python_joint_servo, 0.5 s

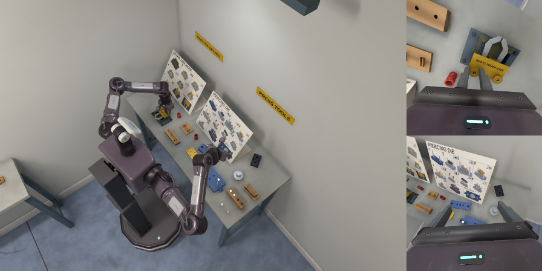R joints 42 109 -4 132 -67 20 -58, 437 -311 1208, 65 20 -73, 29 -96 0, 110. L joints 106 45 -118 89 -74 11 141, 527 274 918, 0 0 -100, -14 99 0, 23. Torso joints 721. Base. Camera -188 -745 2591, 38 35 -85, 69 -72 1
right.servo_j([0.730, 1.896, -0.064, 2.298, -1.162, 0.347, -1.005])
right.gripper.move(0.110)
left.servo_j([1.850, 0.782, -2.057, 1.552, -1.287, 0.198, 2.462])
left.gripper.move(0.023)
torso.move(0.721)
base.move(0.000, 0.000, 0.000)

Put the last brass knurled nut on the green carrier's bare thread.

right.servo_j([0.723, 1.896, -0.057, 2.296, -1.161, 0.348, -1.005])
left.servo_j([1.909, 0.763, -2.153, 1.573, -1.223, 0.236, 1.704])
left.gripper.move(0.000)
